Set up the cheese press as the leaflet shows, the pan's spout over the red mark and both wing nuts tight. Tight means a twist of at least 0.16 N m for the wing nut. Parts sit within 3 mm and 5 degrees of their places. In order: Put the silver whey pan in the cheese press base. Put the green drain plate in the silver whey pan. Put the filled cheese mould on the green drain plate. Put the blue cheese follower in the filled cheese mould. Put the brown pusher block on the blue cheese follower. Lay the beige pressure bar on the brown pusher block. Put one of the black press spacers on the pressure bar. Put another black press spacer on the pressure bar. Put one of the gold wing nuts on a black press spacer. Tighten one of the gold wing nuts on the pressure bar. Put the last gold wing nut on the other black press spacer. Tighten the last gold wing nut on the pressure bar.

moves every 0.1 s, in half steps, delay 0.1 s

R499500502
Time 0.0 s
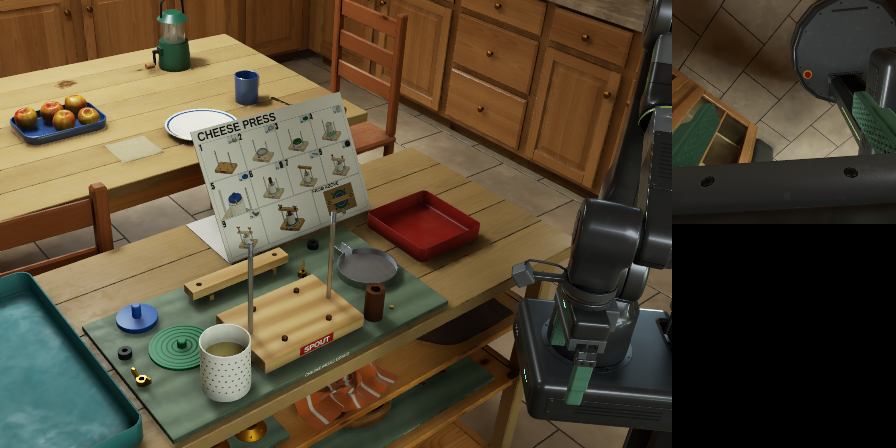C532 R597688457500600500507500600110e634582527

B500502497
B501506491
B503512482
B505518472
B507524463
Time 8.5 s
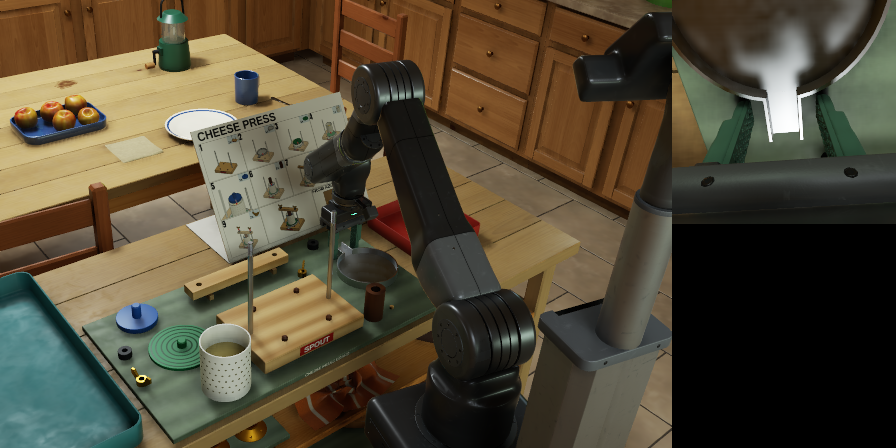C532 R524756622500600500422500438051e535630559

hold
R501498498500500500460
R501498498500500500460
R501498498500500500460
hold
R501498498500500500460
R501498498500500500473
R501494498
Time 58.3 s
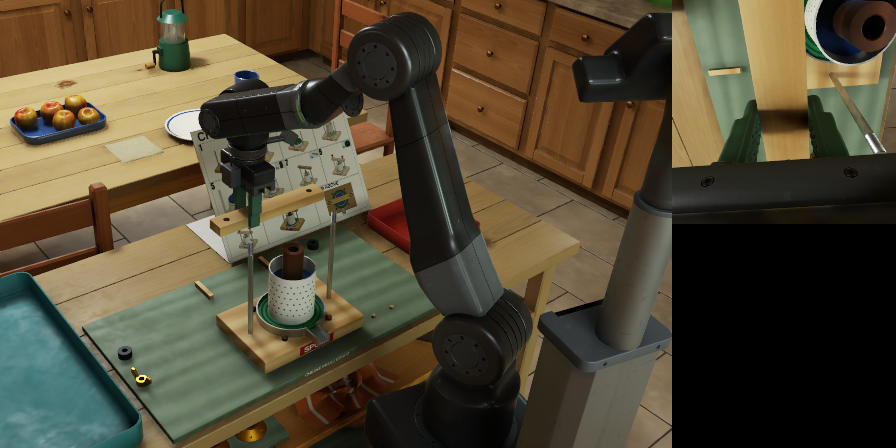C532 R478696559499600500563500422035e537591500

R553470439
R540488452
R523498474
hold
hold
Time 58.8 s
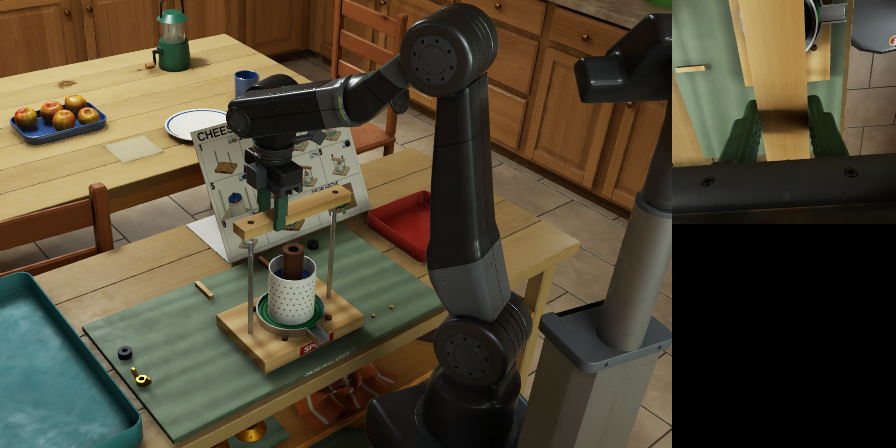C532 R488691547499600500563500423035e547586493

hold
R502512501
R501524498
R500524500
R502516501503500499500
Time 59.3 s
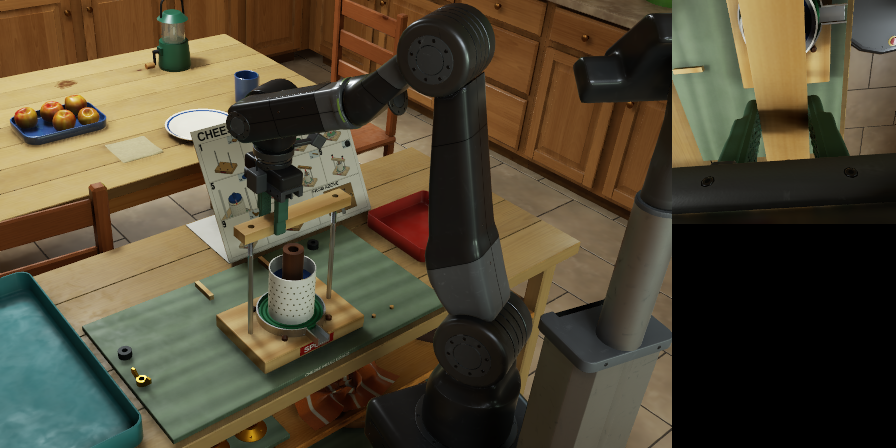C532 R488694547500600499563500423035e545587494

R502512501
R503516499
R503524499
R503534499
R503538499
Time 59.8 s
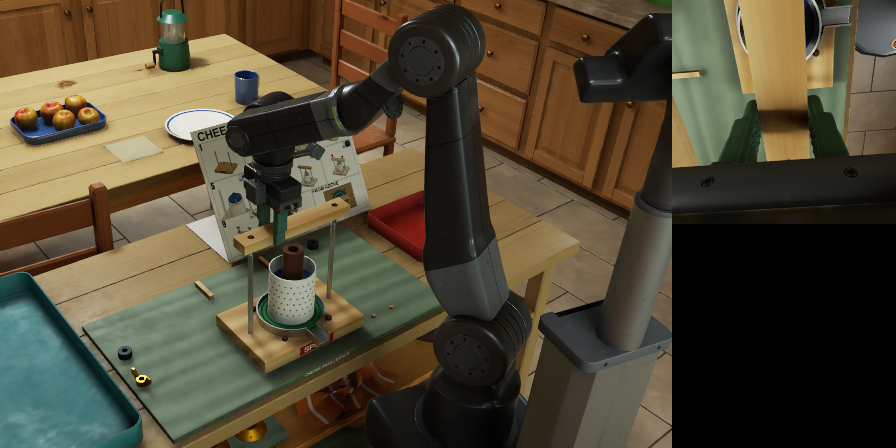C532 R488700547500600500563500423035e542588495

R501536498
R503530499
R502522501
R502512501
hold
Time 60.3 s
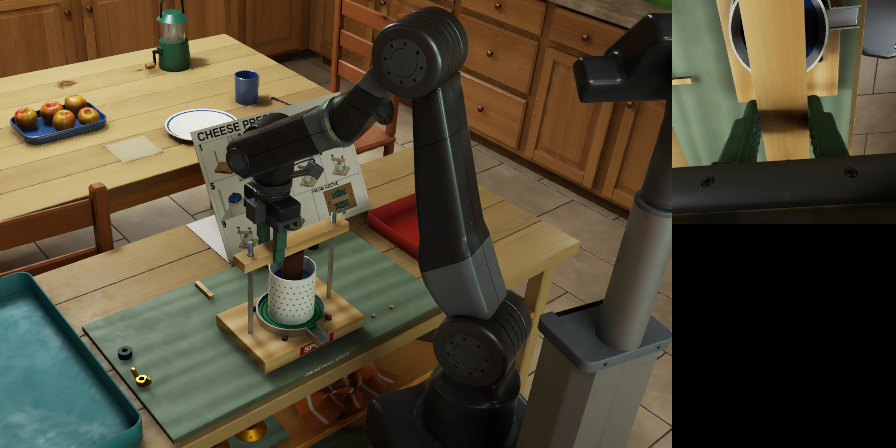C532 R488709547500600500563500422035e538590498

hold
R503498499499500502519
hold
hold
hold
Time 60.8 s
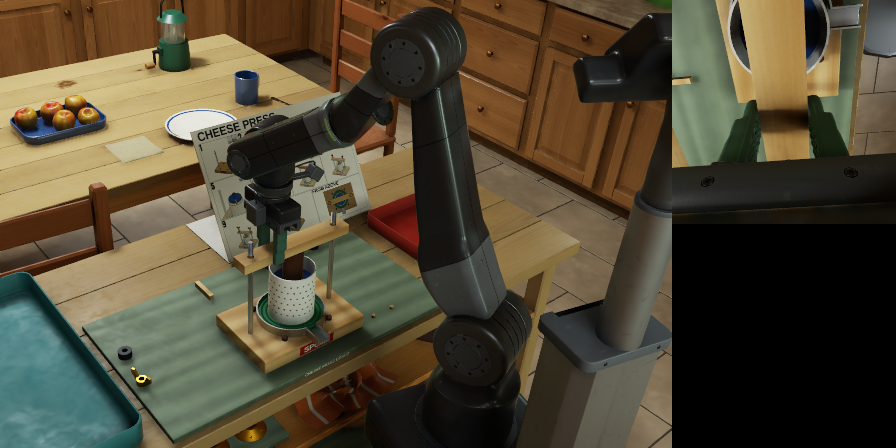C532 R488709547499600500563500422035e538590498

hold
hold
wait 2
R503476499
R501450498
R500432500
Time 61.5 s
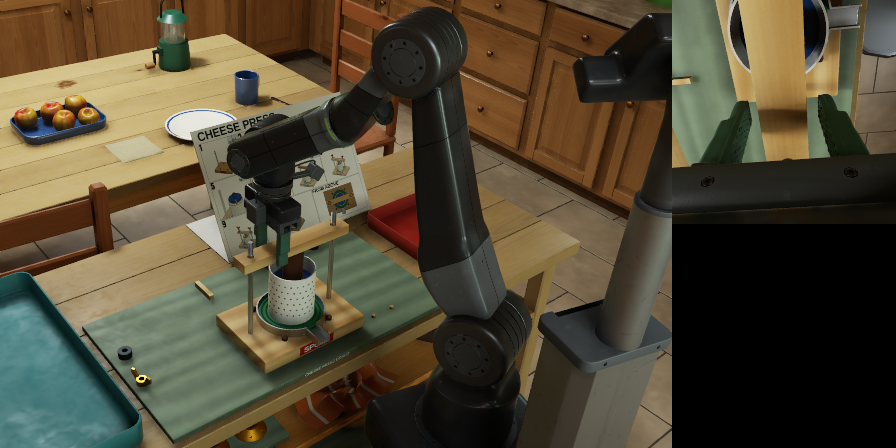C532 R488705547500600500563500422054e541589496

R492430500500500500493
R458442493
R423458486
R402480484
R399498481
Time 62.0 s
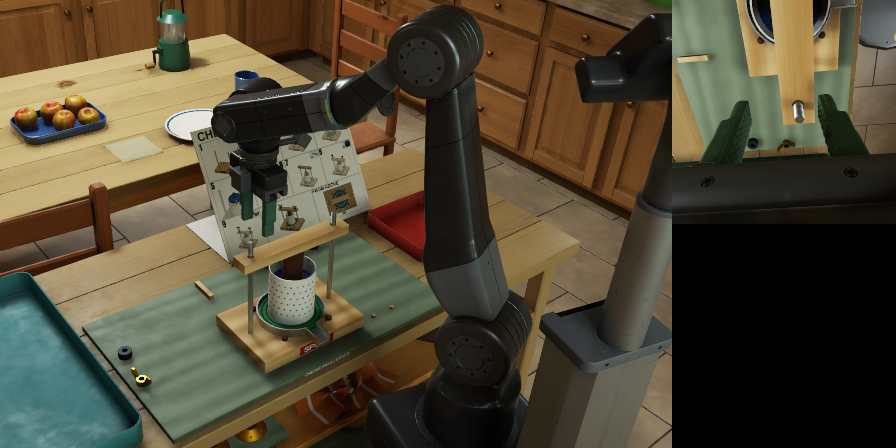C532 R476691545500600500563500422048e538589494

R400514479
R404528479
R411544477
R415556476
R424566476
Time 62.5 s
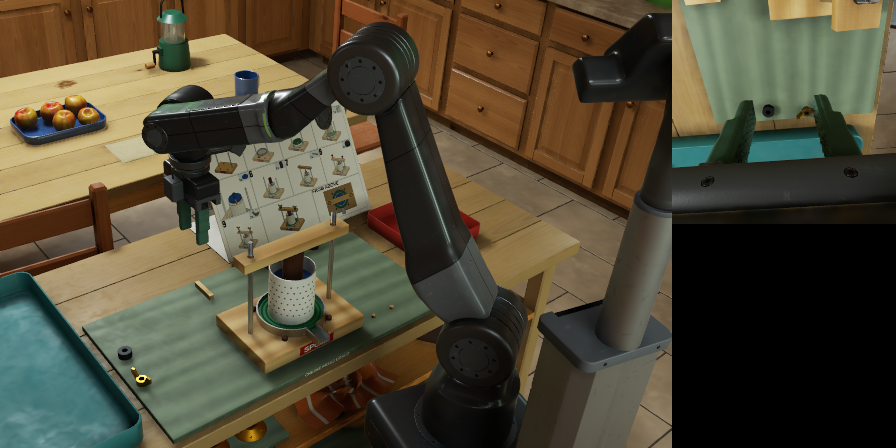C532 R449698540500600500563500422047e518599497

R432572477
R440580477
R446586479
R453590481
R460592481
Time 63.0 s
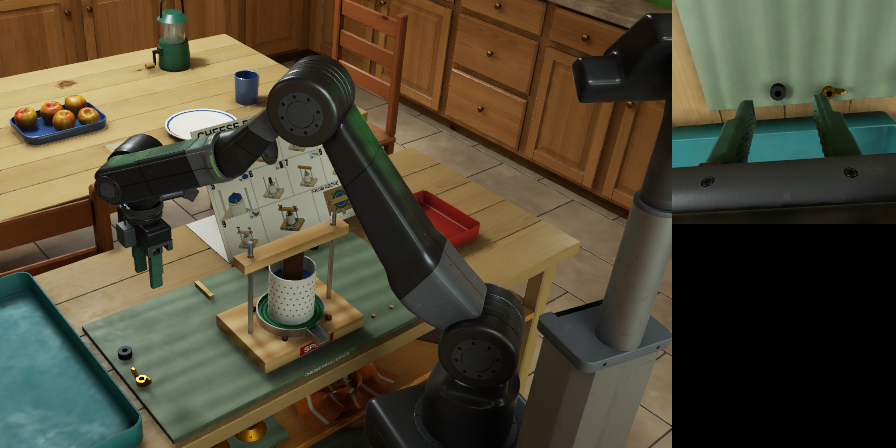C532 R431720534500600500563500422047e499613498

R464594482
R465590483
R475576486500500500500
R484554491
R495526494
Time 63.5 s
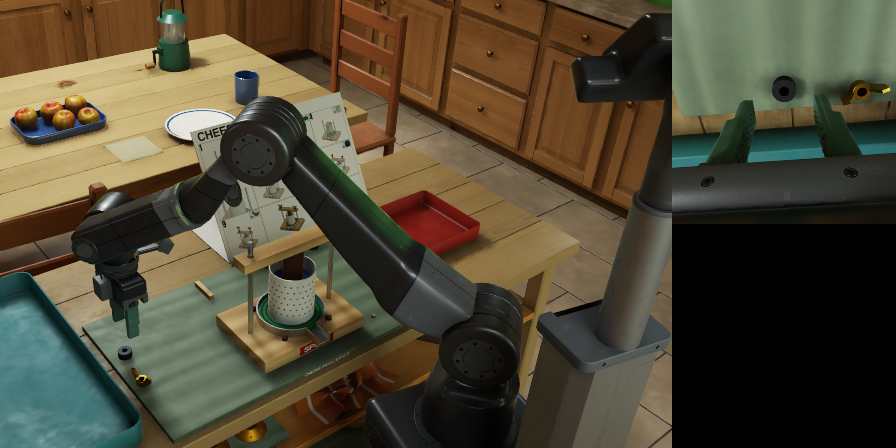C532 R422744530501600500563500422047e486628498

R501506498
hold
hold
hold
R503522499
R503546497
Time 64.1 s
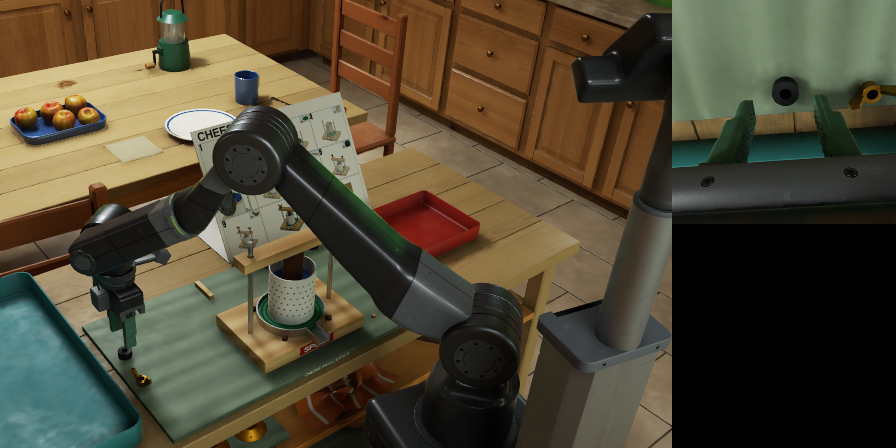C532 R421746530500600500563500422047e485629498

R503550497
R503536499
R504518499
R503504499
hold
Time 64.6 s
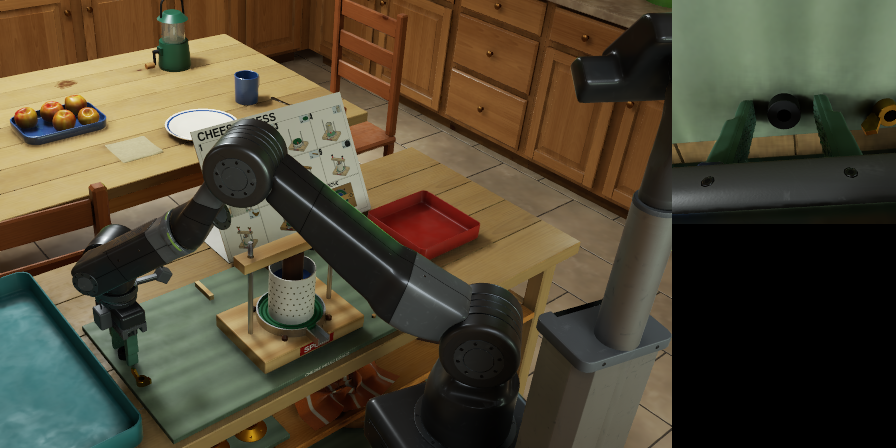C532 R422756530500600500563500422047e482634499

hold
R502498501500500500460
R502498501500500500460
R503498499500500500460
hold
R503498499499500502470
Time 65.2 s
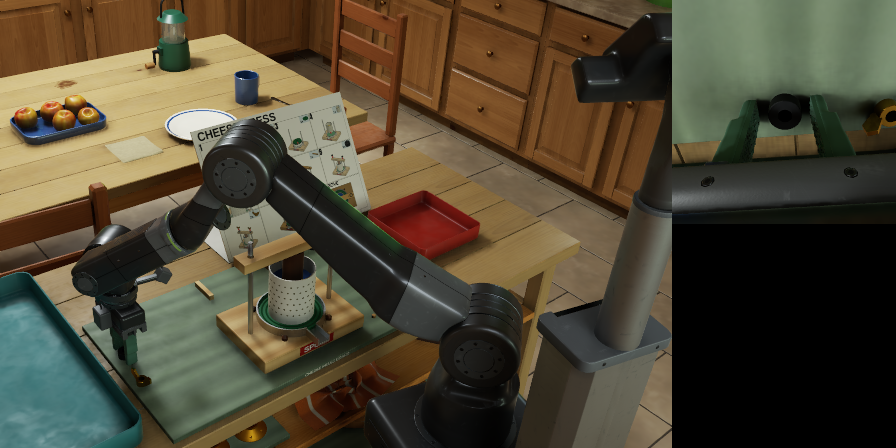C532 R421756530500600500563500422025e482634499

hold
R504484499
R506458500
R514430502
R530410505
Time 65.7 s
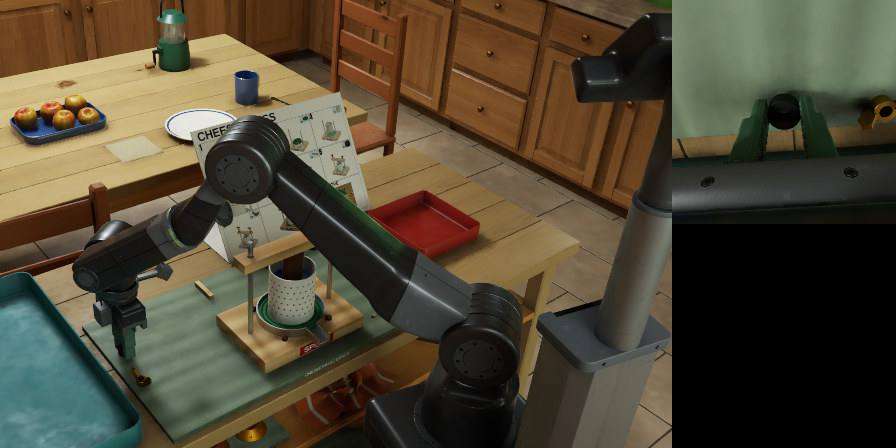C532 R422751530499600500563500422025e486629498

R544402507501502498500
R551402510
R558406510
R562410511
R566412510
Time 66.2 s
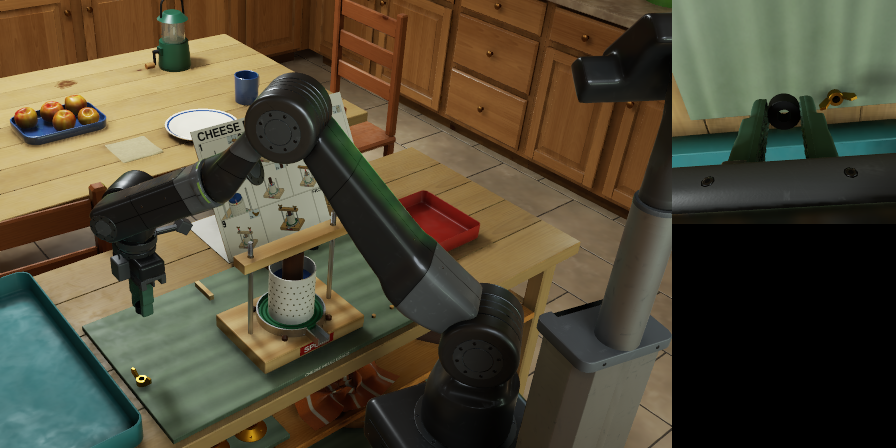C532 R435725532500600500562500422025e503610497

R570416511500502500500
R572418512
R574420512
R577422516
R579426514501502498500
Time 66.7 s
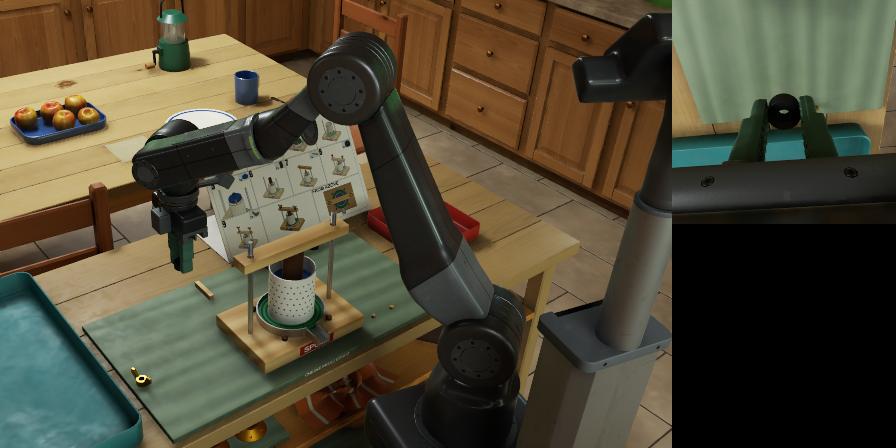C532 R453703535499600500562500421025e524595494

R583432515
R588440515
R583454515
R570472511
R546488508500502500500
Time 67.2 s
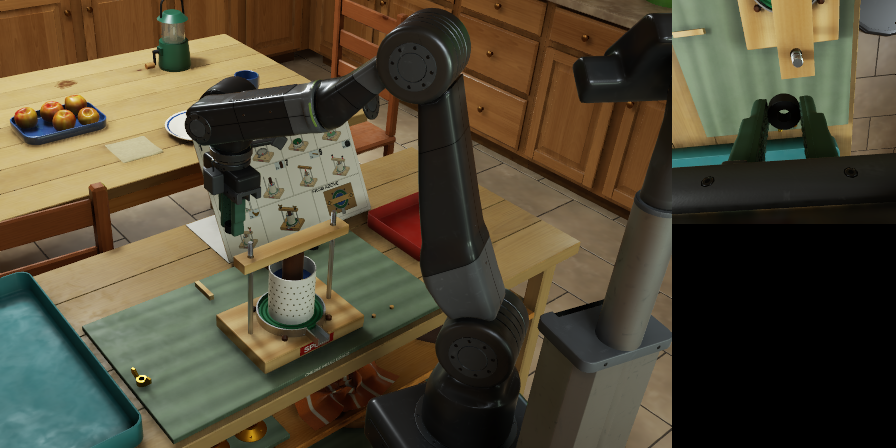C532 R475688539500600500561500421025e544587491

R522496505
hold
R501500498
hold
hold
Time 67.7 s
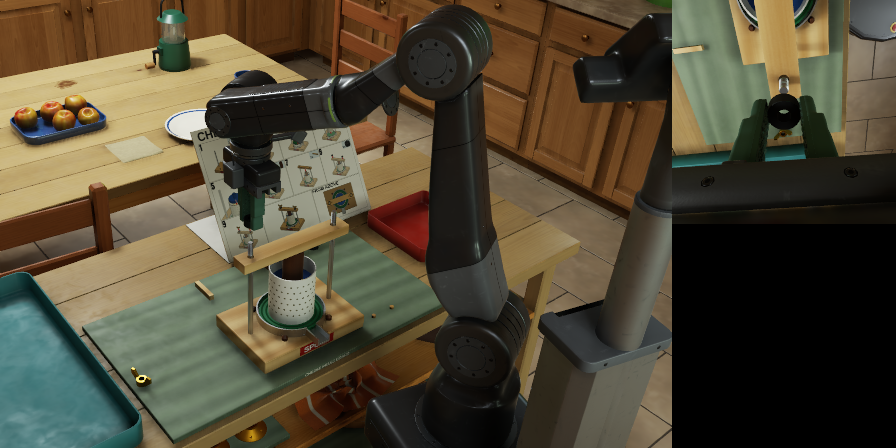C532 R479687540500600500560500420025e546586490

R502520501
R502540501
R500540500
R501528498
R503520499
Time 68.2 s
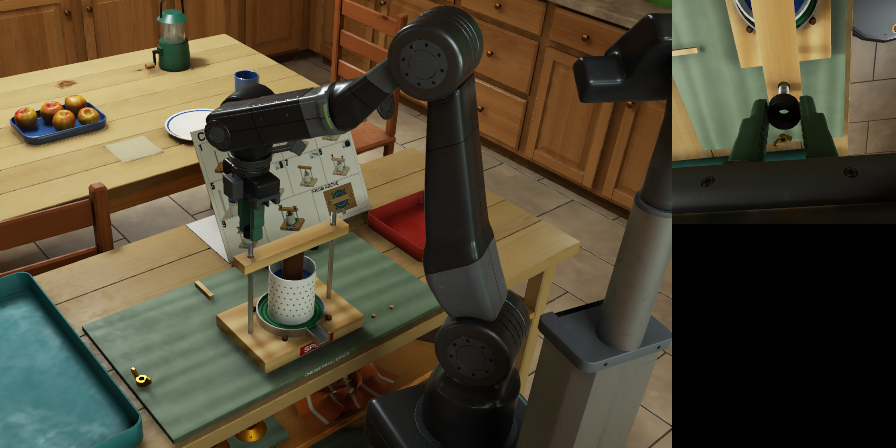C532 R479694540500600500560500420025e542588492

R503516499
R502522501
R502530501
R502532501
R503528499
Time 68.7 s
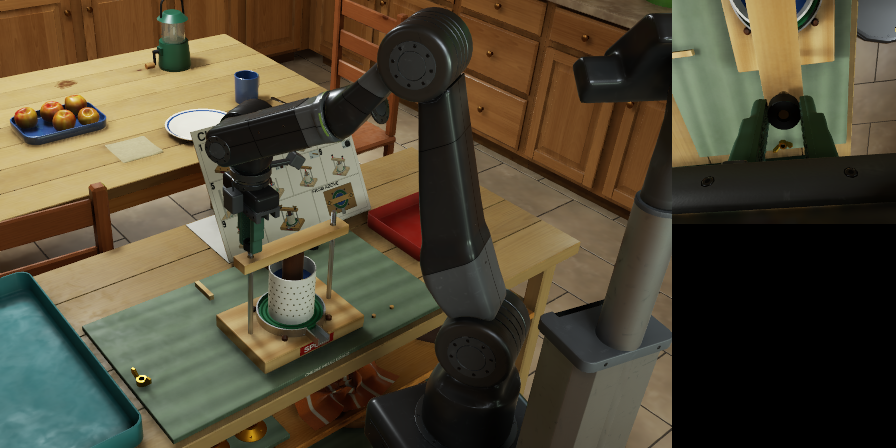C532 R479701540500600500560500420025e538589494

R503514499
hold
hold
R503500499500500500519
hold
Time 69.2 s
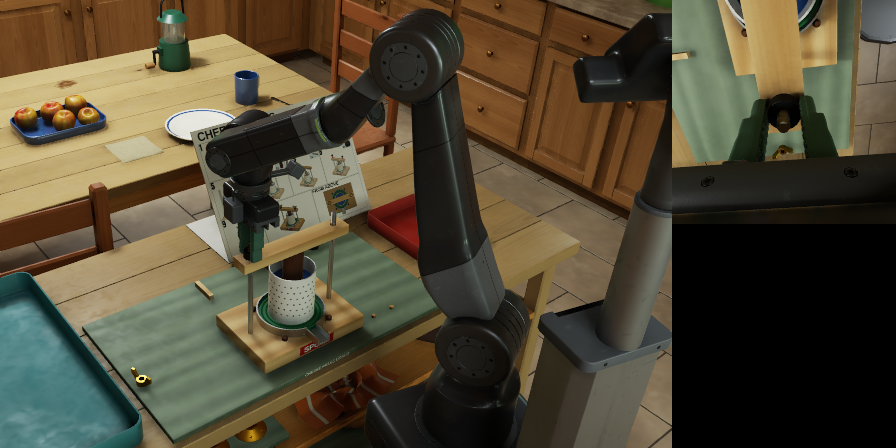C532 R479704540500600500560500420025e537589494

hold
hold
hold
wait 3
R502474501
R503450503500500500504
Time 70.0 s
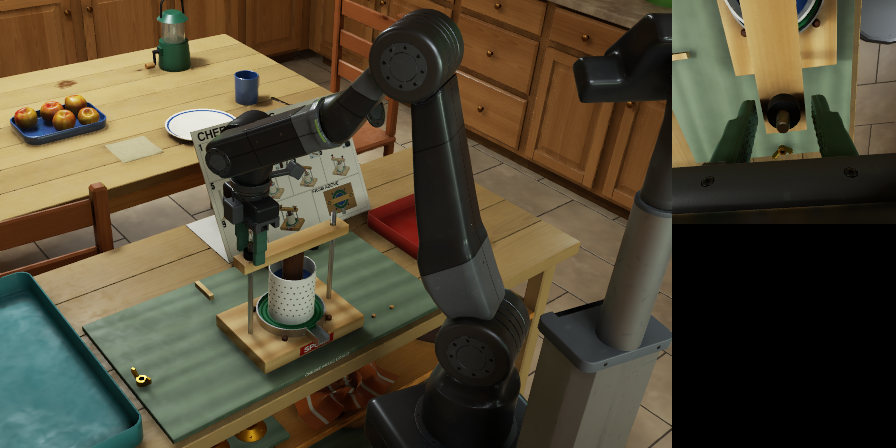C532 R479703540500600500560500420044e538589494

R510438522
R515442545
R524454570
R529468589
R532488598
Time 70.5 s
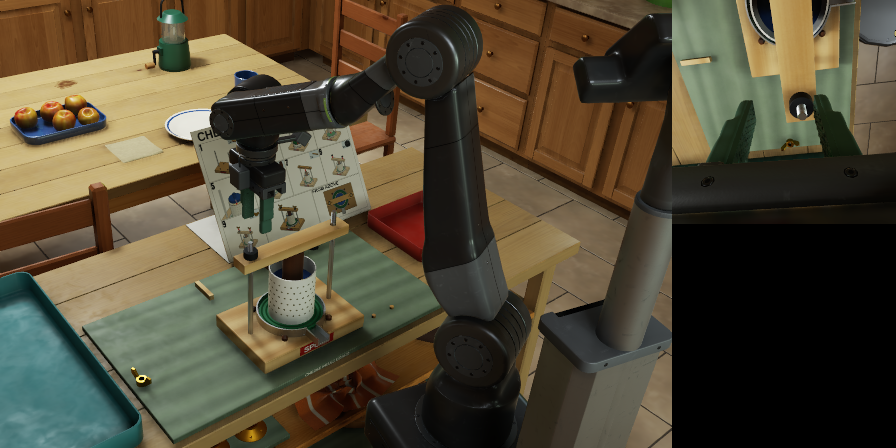C532 R483689552500600500560500420048e543588497

R532506598
R532526594
R529542589
R527556582
R524564577
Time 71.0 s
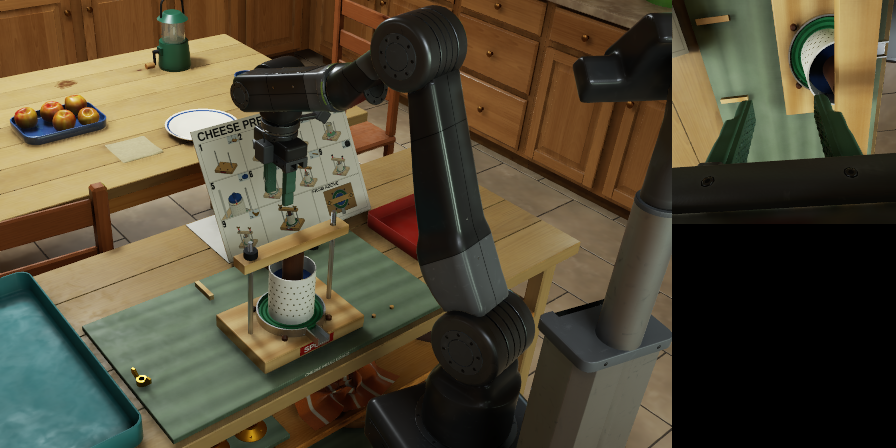C532 R491695577500600500560500420048e537594512

R524570570
R523574568
R522576563
R522576563
R522576563
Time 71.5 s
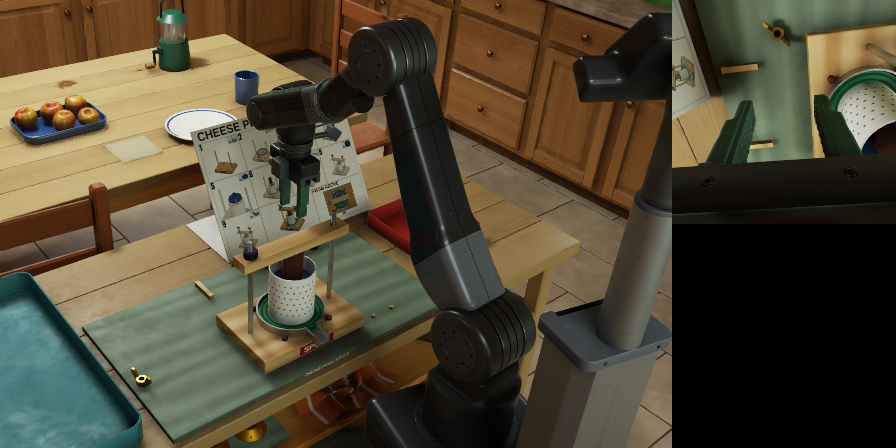C532 R497715596500600499560499420048e531606530

R522576565
R523574568
R524570570
R524566572
R524560570
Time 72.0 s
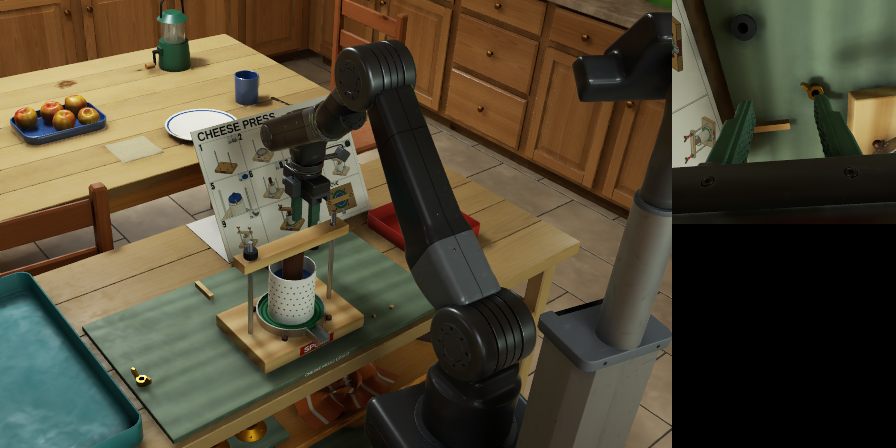C532 R503736615500600500560500420048e528622548

R521548559
R516536543
R506518521
R503504505
hold
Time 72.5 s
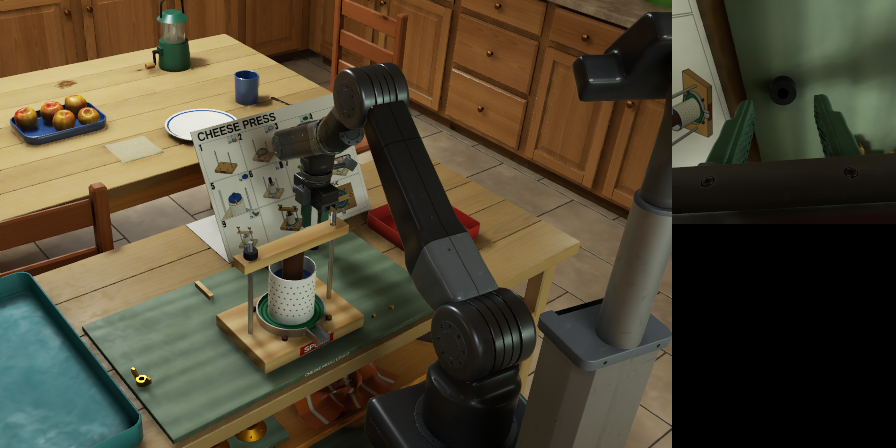C532 R507746627500600500560500420048e528631556

hold
hold
hold
R499498497
hold
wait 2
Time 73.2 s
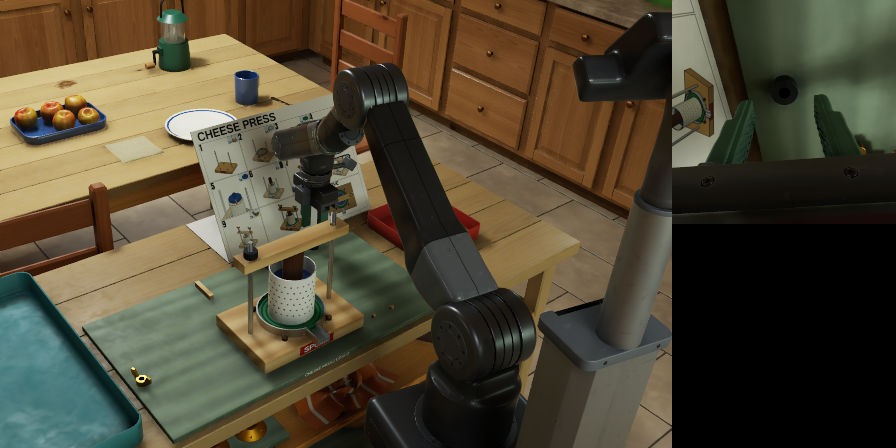C532 R507746627500600500560500420048e528631556

R501522498
R503546499
R503550499
R503536499
R501520496
R501506498
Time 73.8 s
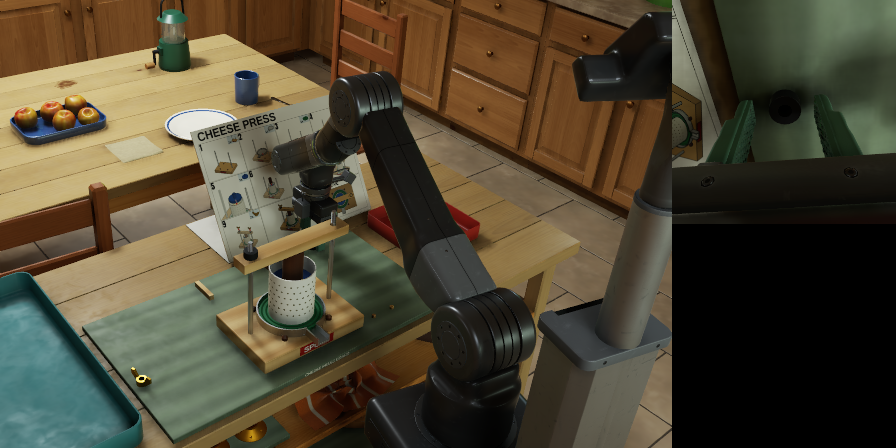C532 R507756627500600500560500420048e526637560

hold
hold
R501498498500500500460
R501498498500500500460
R501498498500500500460
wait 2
R501498498500500500467
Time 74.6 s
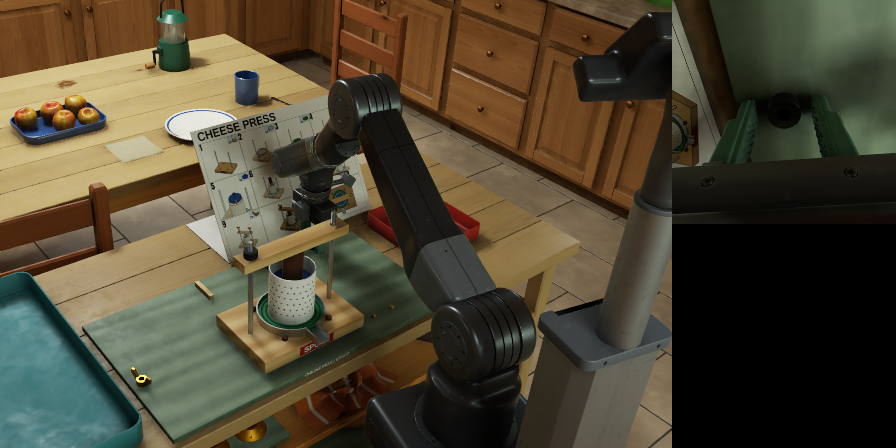C532 R507756627500600500560500420025e526637560

hold
hold
R503494499
R503472497
R502444492
R504418480
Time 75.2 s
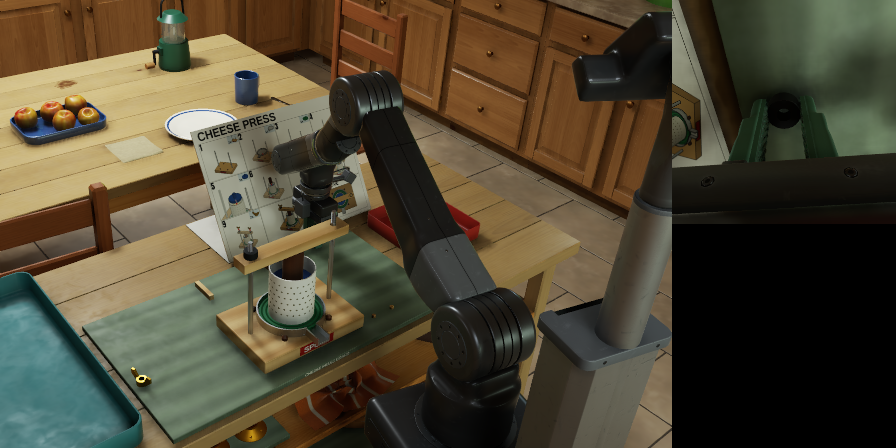C532 R507750627500600500560500420025e527633557

R507406464
R509402452
R508406446
R510408442
R511412437
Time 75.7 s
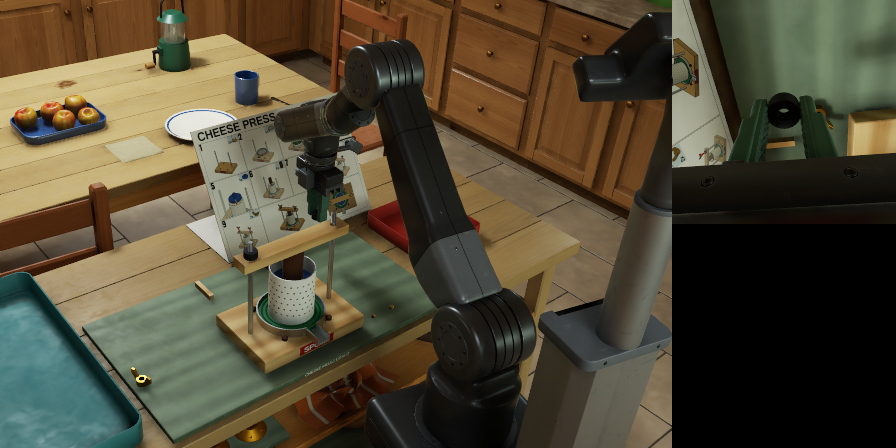C532 R509725615500600500560500420025e533613542

R513414433
R513416431
R512420428
R513422424
R514424423
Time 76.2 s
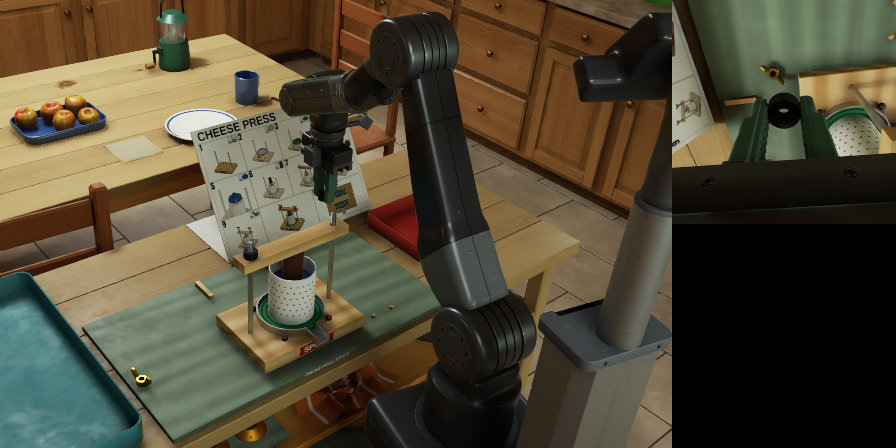C532 R512703596500600500560500420025e542597522

R514428421
R513436416
R515446412
R513464424
R512480441
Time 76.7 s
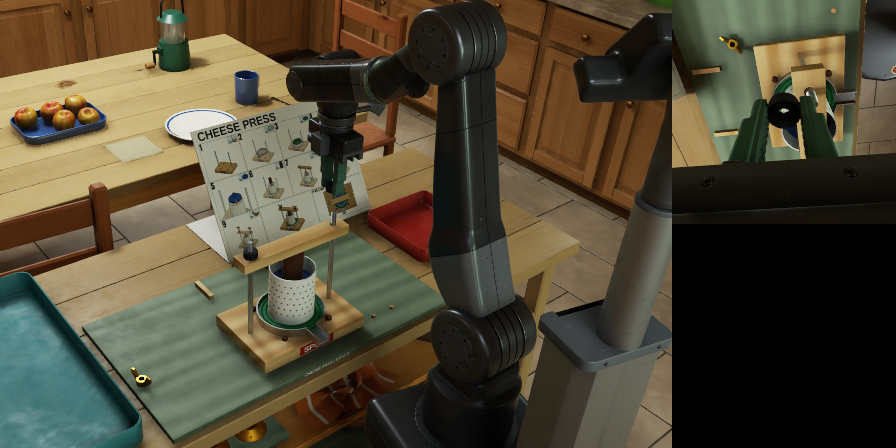C532 R515688574500600500560500420025e553587501

R506492468
R503498490
hold
hold
hold
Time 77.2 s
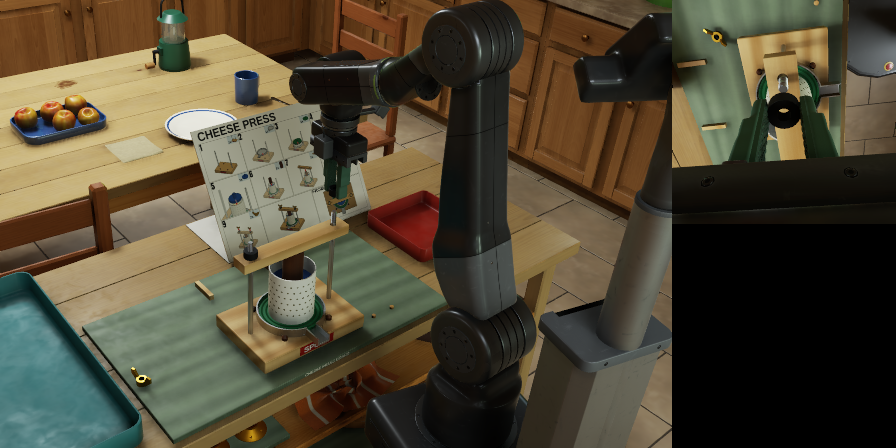C532 R516687570500600500560500420025e555586498

hold
R501520498
R501540498
R500540500
R501528498
R501520498
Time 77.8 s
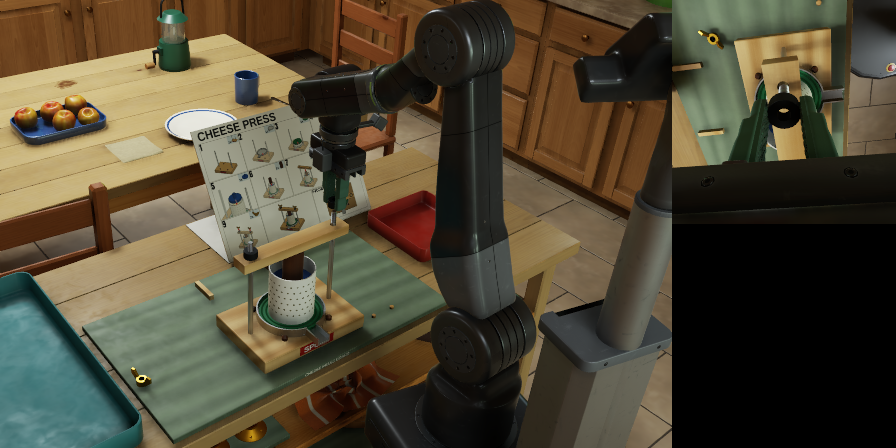C532 R516694570500600500560500420025e553587501

R503516499
R503522499
R501530498
R500532500
R501528498
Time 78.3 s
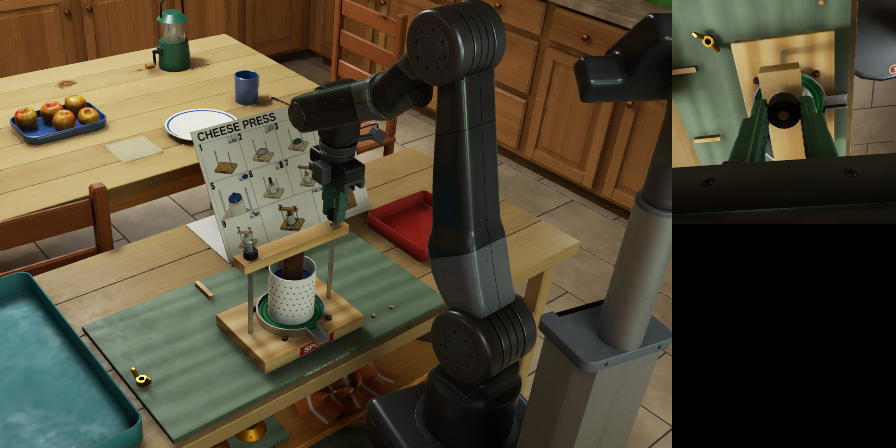C532 R516702570500600500560500420025e550588504

R503516499
hold
hold
hold
R501498498500500500519
hold
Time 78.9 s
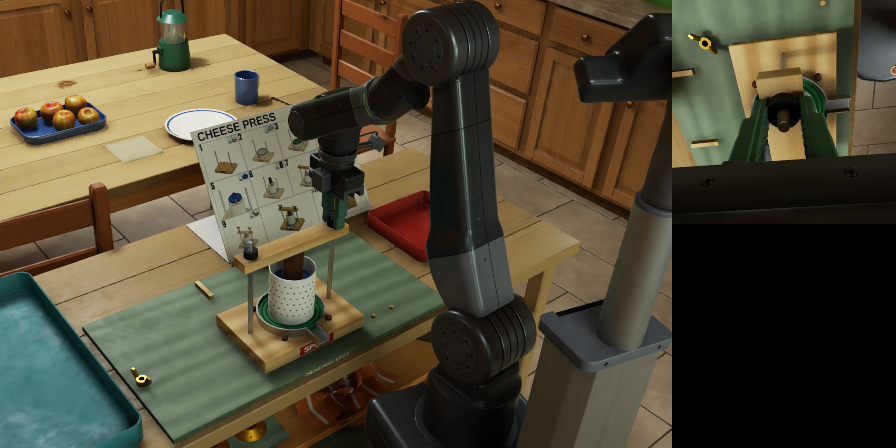C532 R516704570500600500560500420025e549588505

hold
hold
hold
hold
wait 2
R503476499
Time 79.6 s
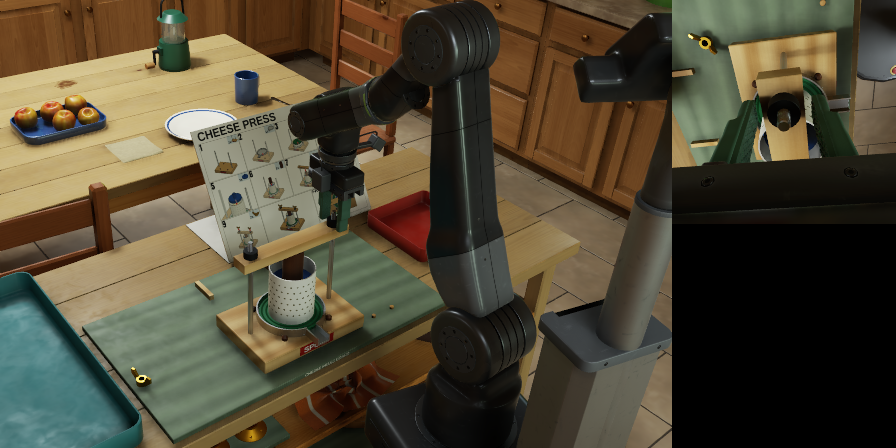C532 R516704570500600500560500420044e549588505

R499452502500498500500
R495436511502492501500
R487436527500486500500
R476452551500474500500
R465480573500462500500
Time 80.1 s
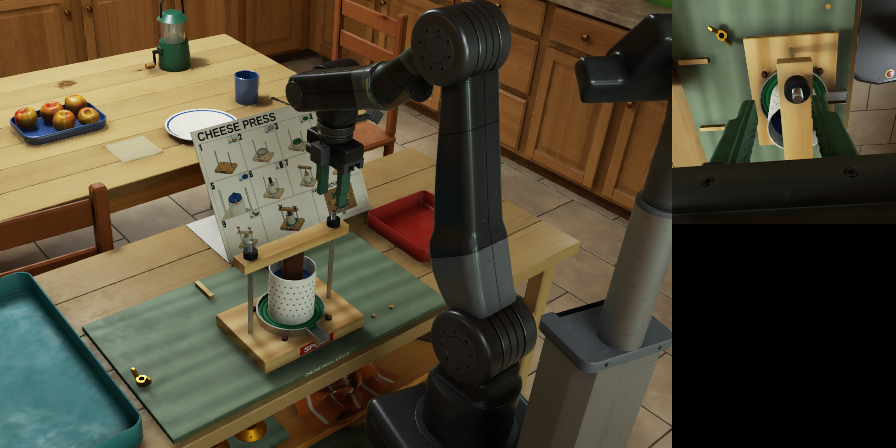C532 R513689576500600500569500428044e551588504

R464520575500458500500
R469554566500460500500
R476576551500466500500
R481588540500470500500
R486592531502474501500
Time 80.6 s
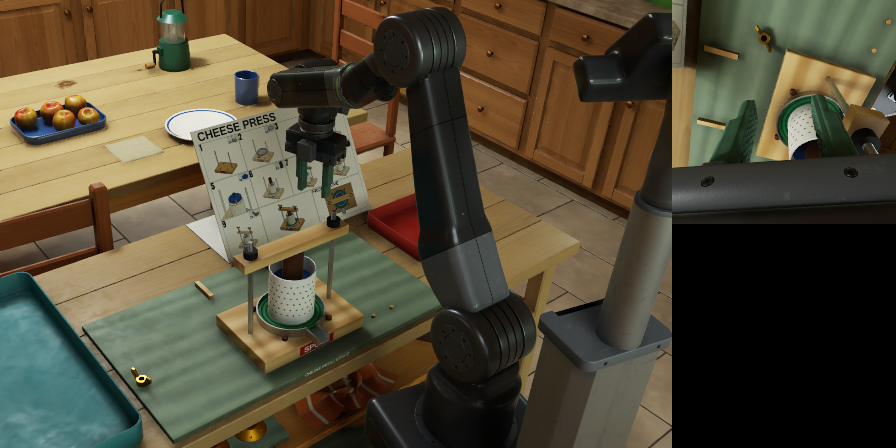C532 R505704593501600499590499456044e539598522

R488594524501476503500
R493596517501478503500
R496598513502478501500
R495596509502476501500
R496592505500476500500
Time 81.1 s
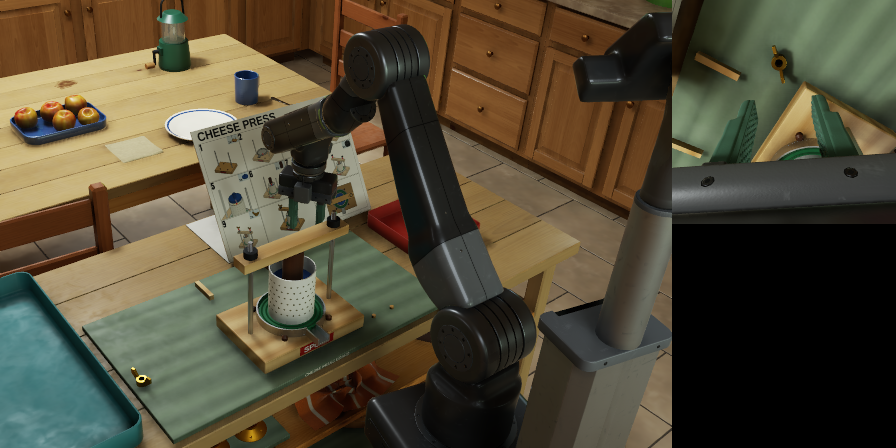C532 R502731598500600500597500477044e529610535

R496574505500480500500
R496552505502486501500
R499526502502492501500
hold
hold
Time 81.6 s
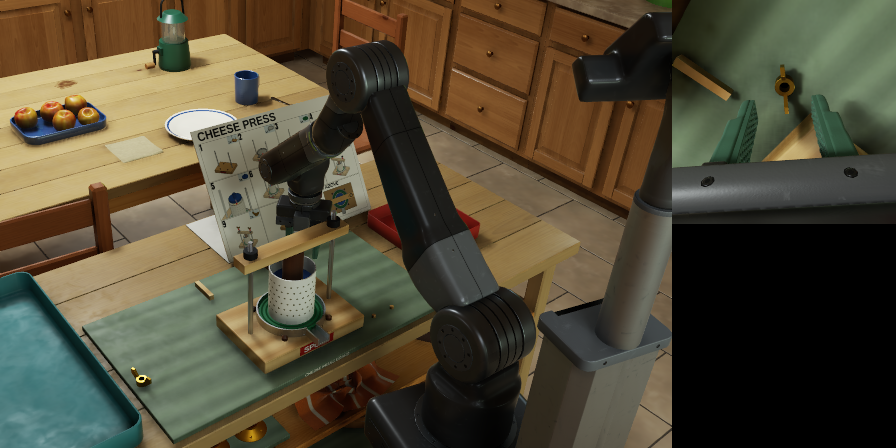C532 R502743599500600500599500488044e525616541

hold
R500518500
R502536501500498500500
R502546501
R503546499
R503538499
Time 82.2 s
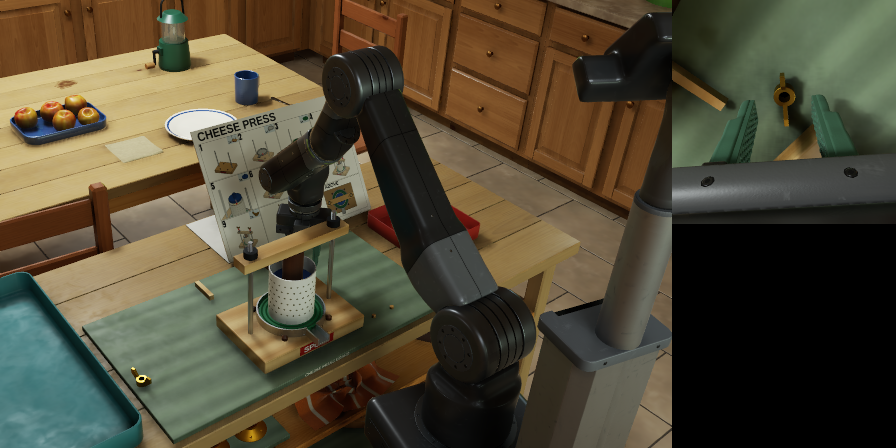C532 R502751600500600500599500489044e522622545

R503528499
R501512498
R501504498
hold
hold
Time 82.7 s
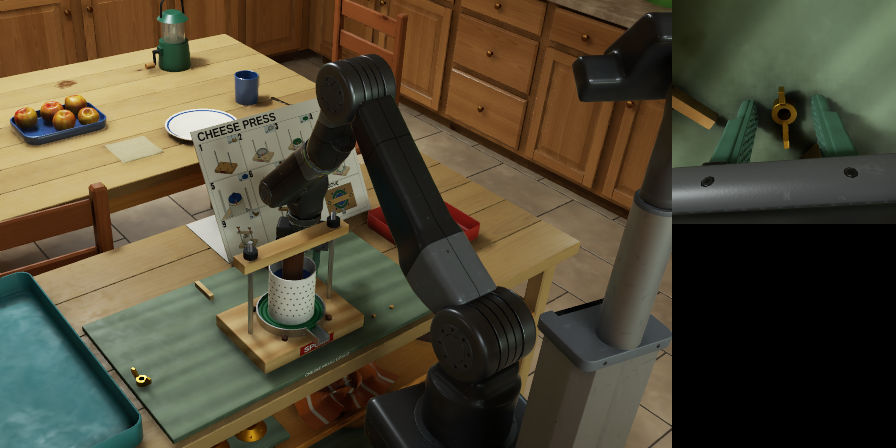C532 R502757599500600500599500489044e521624546

R501498498500500500460
R501498498500500500460
R502498501500500500460
R502498501
R503498499500500500467
hold
R501494498
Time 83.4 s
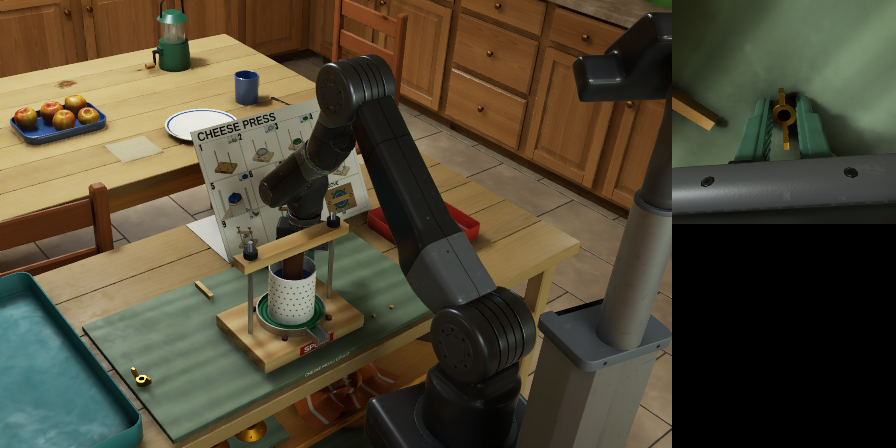C532 R502756600500600500599500489019e521624546

R501470498500496500500
R499440497500488500500
R498410493500470500500
R497396489500452500500
R498394485500440500500
